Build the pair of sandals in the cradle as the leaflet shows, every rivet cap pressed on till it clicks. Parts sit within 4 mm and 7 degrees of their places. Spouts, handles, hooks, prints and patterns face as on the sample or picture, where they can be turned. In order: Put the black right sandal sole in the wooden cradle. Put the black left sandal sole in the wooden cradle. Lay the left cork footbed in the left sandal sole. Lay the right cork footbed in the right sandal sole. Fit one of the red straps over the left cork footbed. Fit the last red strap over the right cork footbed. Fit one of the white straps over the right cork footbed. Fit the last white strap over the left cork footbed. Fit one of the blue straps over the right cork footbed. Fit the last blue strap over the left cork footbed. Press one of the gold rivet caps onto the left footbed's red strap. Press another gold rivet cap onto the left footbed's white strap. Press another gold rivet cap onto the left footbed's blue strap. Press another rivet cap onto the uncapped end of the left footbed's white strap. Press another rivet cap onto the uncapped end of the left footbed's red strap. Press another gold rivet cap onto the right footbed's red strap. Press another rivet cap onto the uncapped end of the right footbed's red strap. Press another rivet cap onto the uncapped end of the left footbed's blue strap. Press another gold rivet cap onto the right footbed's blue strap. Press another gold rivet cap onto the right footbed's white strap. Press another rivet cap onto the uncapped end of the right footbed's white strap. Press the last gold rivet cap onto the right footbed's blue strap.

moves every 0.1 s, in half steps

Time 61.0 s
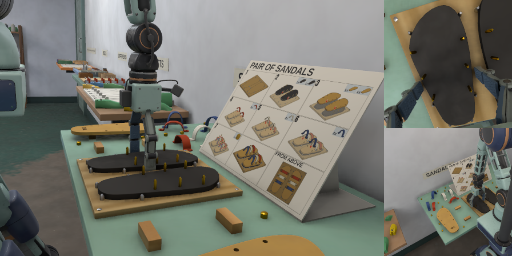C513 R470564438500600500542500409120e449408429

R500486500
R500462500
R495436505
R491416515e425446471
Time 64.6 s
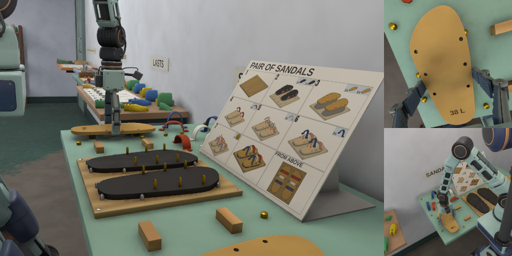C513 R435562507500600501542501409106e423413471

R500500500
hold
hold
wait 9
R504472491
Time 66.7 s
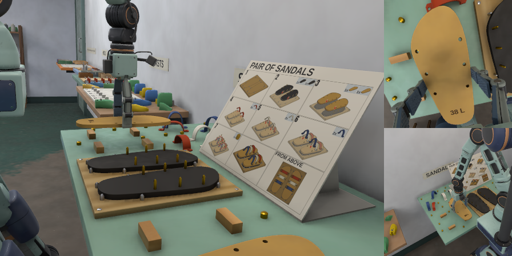C513 R450549476500600501542501409103e428399445

R546498406
R547498408
R545500406
R545502406e525500442
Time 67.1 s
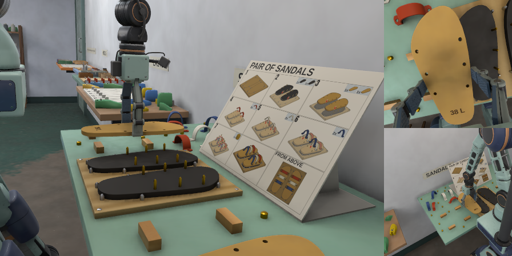C513 R461549455500600501542501409103e433398432

R544506411
R537518425
R526528446
R514520474
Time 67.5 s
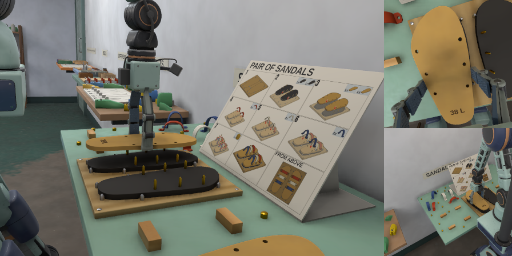C513 R469552439500600501542501409103e440401423

hold
R500498500
hold
R500500500
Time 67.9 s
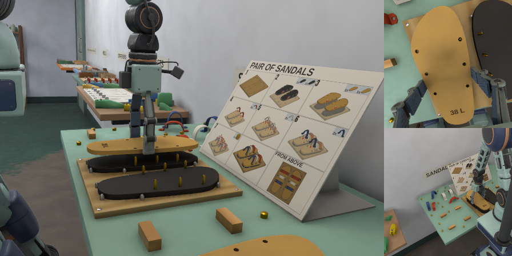C513 R469553438500600500542500409103e441401423

R500504500
R500508500
R500510500
R500508500
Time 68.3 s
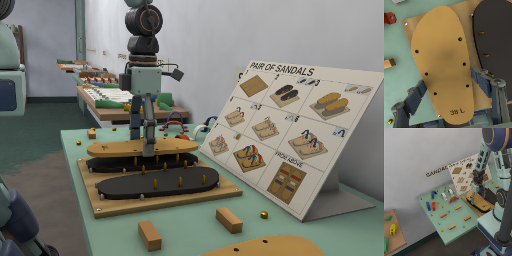C513 R469555438500600500542500409103e442402424

R500506500
R500506500502500500507
R500508500
R500510500
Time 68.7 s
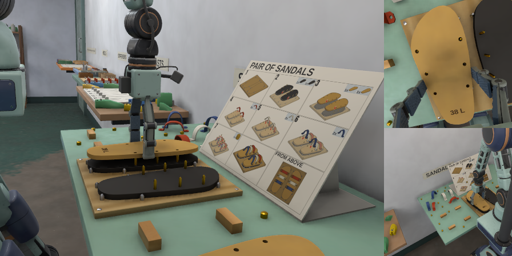C513 R469556438501600501542501409109e444403424

R500508500
R500508500
R500508500
R500510500
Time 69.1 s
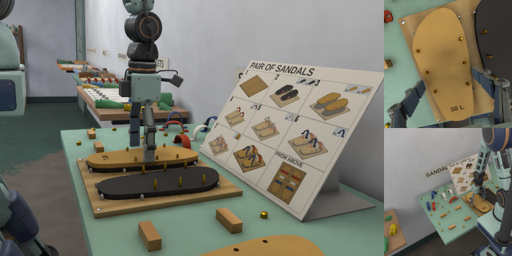C513 R469558438501600501542501409110e445404424

R500510500
R500510500
hold
hold
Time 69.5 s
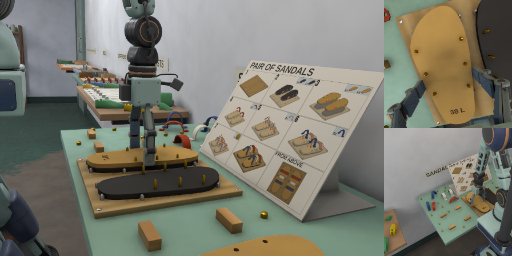C513 R469560438501600501542501409110e447406425

hold
hold
R500500500500500500510
hold
hold
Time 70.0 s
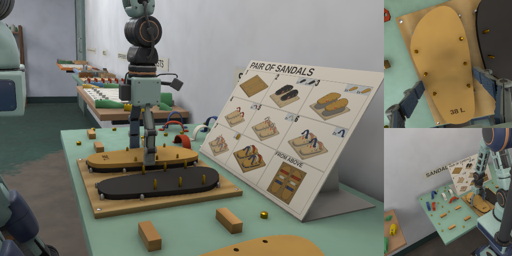C513 R469560438501600501542501409119e447406425

hold
R500496500
R500474500
R503450495
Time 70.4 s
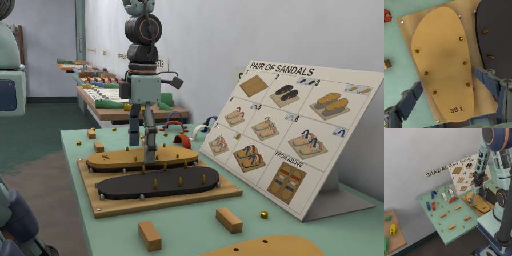C513 R469558438501600501542501409120e445404424

R513444468
R528452437
R538472414
R542494405
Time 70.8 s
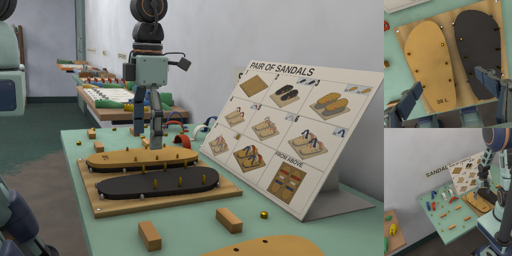C513 R475547425501600501542501409120e437399413

R543506401
R543508401498500500500
R543508401
R544508402
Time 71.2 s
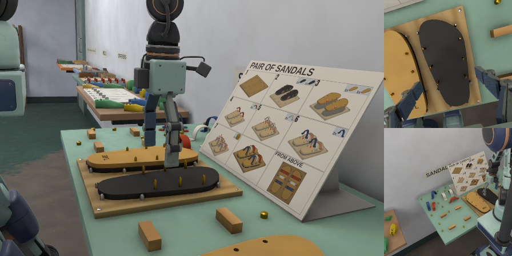C513 R484549403500600501542501409120e441403399

R543508401
R541508401
R542508403
R543508401
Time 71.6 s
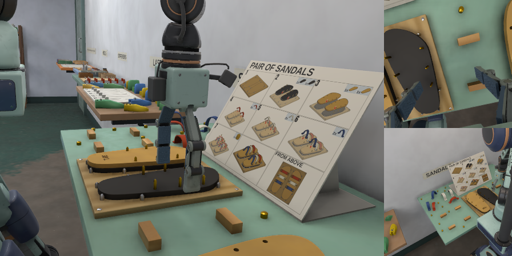C513 R492550384500600501542501409120e444409387

R543508401
R544508402498500499500
R544508402
R544508402
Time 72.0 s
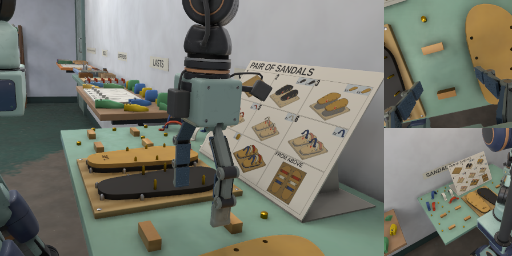C513 R503552359500600501542501409120e447417375

R543508401
R542508403e511552452
R537506417e508548459
R529504435
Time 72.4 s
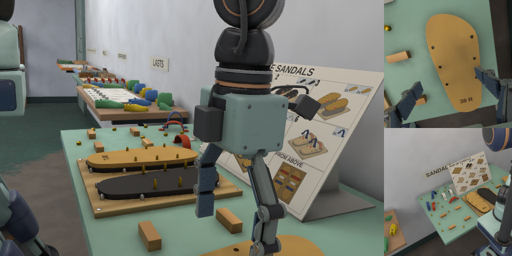C513 R512554338500600501542501409120e449429365

R517502463
R505502488
R500500500
hold
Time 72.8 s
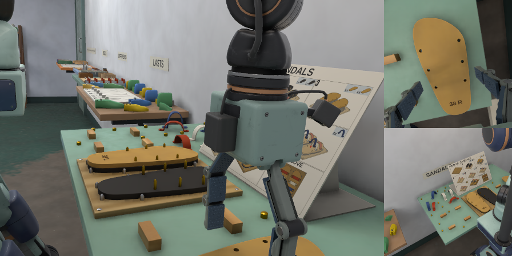C513 R514554334500600500542500409120e450432363

R500502500
R498512500
R498520500
R498526500
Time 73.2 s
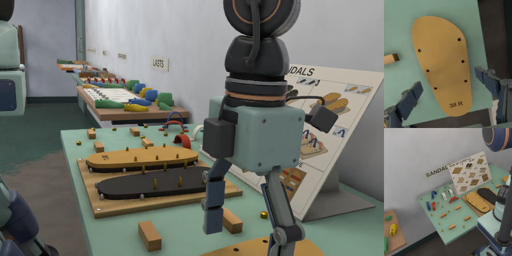C513 R514556334501600500542500409120e450433363

R500526500
R500522502
R500516502
R500508500
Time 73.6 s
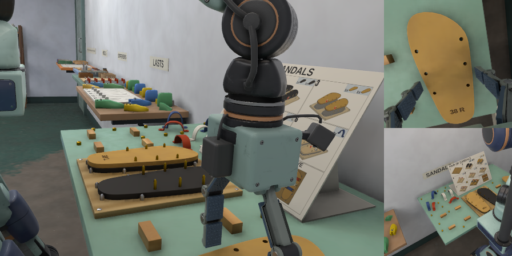C513 R514561334501600500542500409120e452436362

hold
R500500500498500500482
hold
R500500500
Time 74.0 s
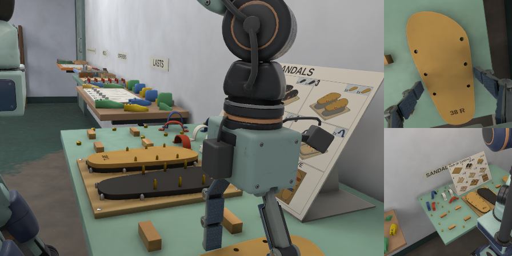C513 R514562334500600499542499409113e452436363

hold
hold
hold
hold
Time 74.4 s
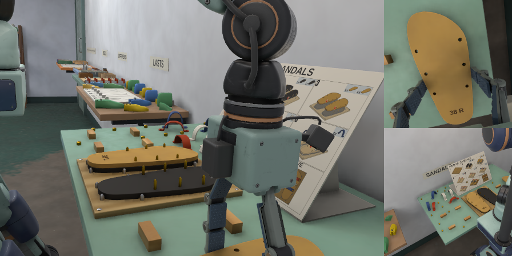C513 R514562334501600499542499409103e452436363

hold
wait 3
R496472509
R489446523
R480438550
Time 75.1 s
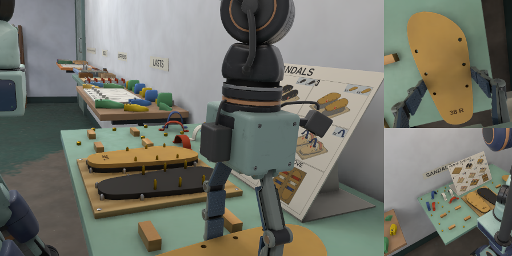C513 R513556336501600499542499409103e450430365

R470454576
R465472591
R461486599
R459496599
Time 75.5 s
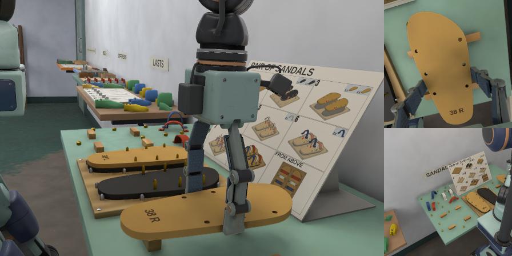C513 R505549355501600499542498409103e446417375

R458498597
R458498597
R459498599
R461498599
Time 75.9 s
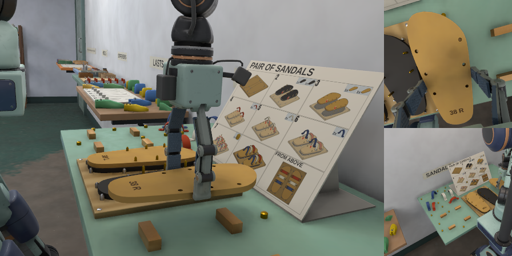C513 R497549374501600499542498409103e443408387

R460498597502500500500
R460502597
R461508592
R468520578
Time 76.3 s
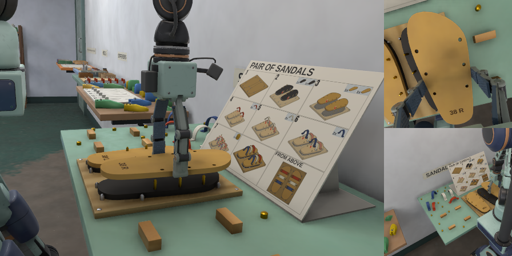C513 R487549398501600499542498409103e442404399

R477526555
R488518528
R496506507
hold
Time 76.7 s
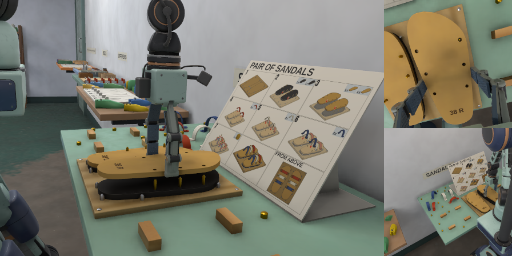C513 R484553406501600499542499409103e444404403

hold
hold
hold
R500502500
R500506500500498502500
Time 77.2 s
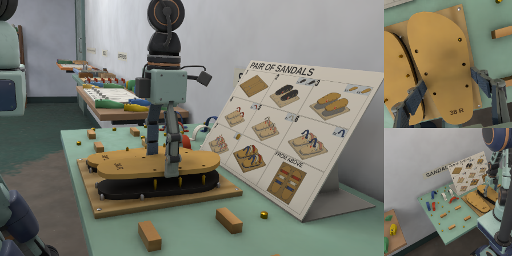C513 R484553405501600500542499409103e445405403

R500508500
R500510500
R500508500
R500506500
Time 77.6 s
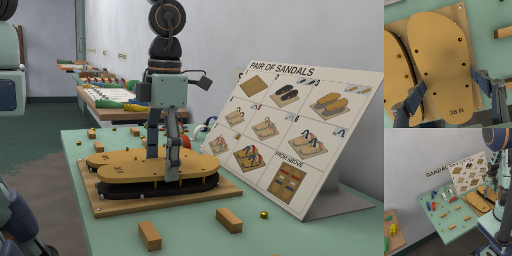C513 R484555406500600500543500409103e446406402

R500508500498500499507
R500508500
R500508502500500500500
R500508500
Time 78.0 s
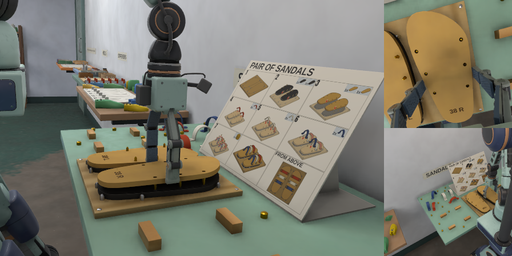C513 R484557406501600499543499410110e448407403

R500508500
R500510500
R500510500
R500510500
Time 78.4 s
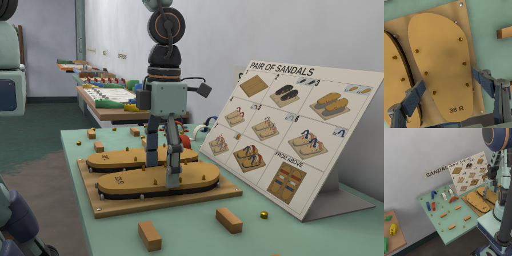C513 R484559406501600499542499409110e449408403

R500508500
hold
hold
hold
R500500500500500500510
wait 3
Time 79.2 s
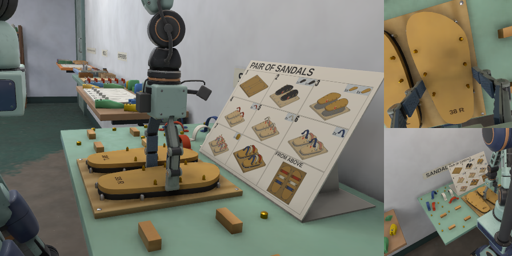C513 R484560405501600499542499409110e450409403

hold
hold
hold
hold
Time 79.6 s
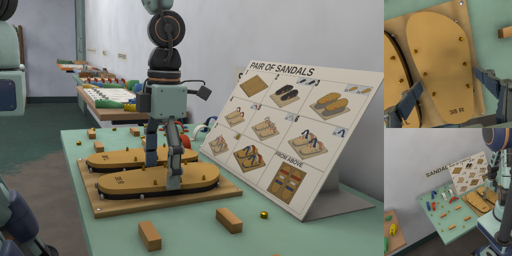C513 R484560406501600499542499409120e450409403

R500486500
R500464502e469478491
R500450515500508500500
R503452536500520500500
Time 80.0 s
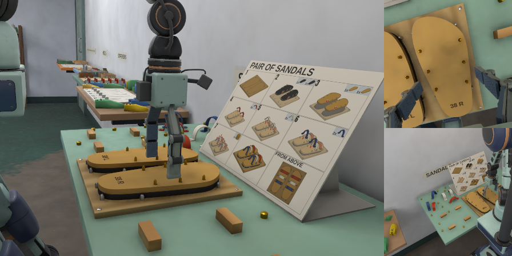C513 R484553407501600499540499408120e445405403

R508466556500530500500
R508482564500534500500
R507492562500534502460
R507498562500534500460
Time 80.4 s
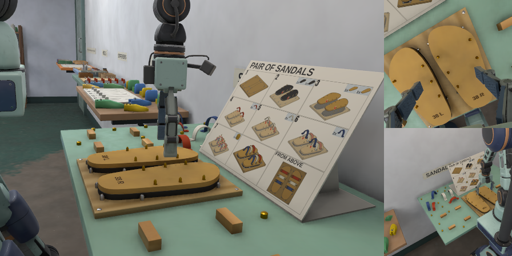C513 R486548420500600499516499401120e442402413

R505500563502536500460
R506502565502536500460
R508502564500534500460
R508502564500534500460
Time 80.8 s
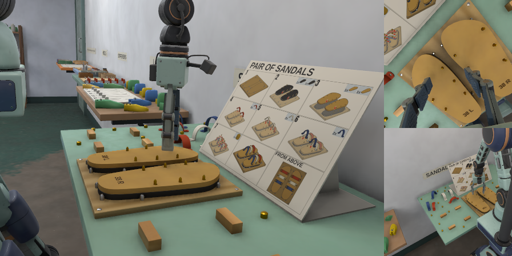C513 R487548434500600499489499401073e443403423

R508502564502536500465
R505502563502534500500
R507502562500534500500
R505502563500534500500
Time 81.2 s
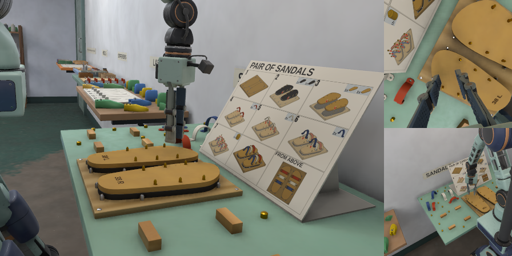C513 R489549448500600500463500407038e444405433

R508502564500536498500
R507502562500536498500
R506502565502534500500
R508502564502534500500
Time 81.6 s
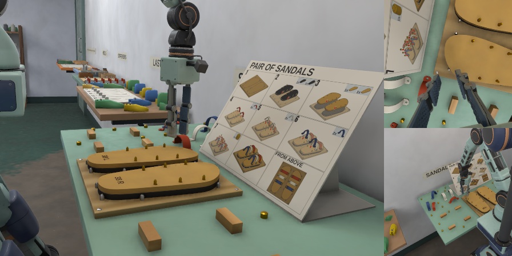C513 R490549463500600500439500420038e443408443

R507502562502534500500
R505502563500534500500
R507502562500536500500
R506502565500536500500
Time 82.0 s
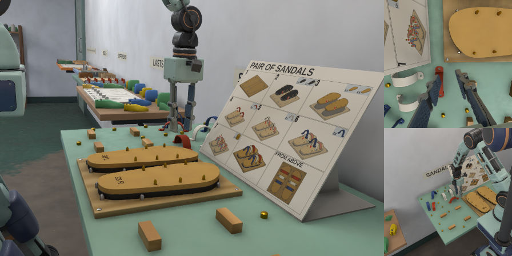C513 R492550477500600500420500440038e442411453

R506502558501532498500
R504502549501526498500
R504500532500518500500
R501500514
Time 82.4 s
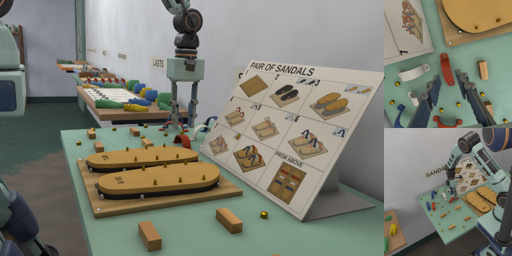C513 R492550487500600500410500457038e440415460

hold
hold
hold
hold
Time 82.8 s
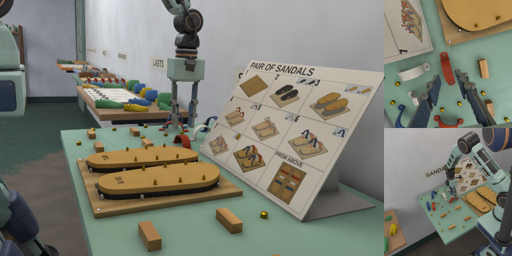C513 R493550488500600500410500457038e440415460

R500514500
R500528498
R501536498502500500500
R500534500
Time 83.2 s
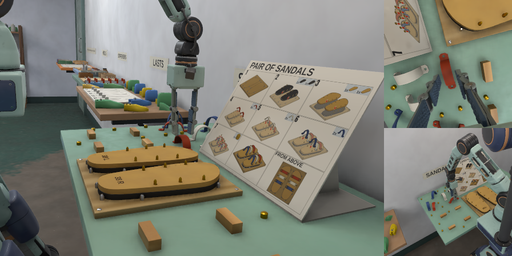C513 R493556487500600501409501457038e443417461

R500528500
R500522500
R500512500
hold
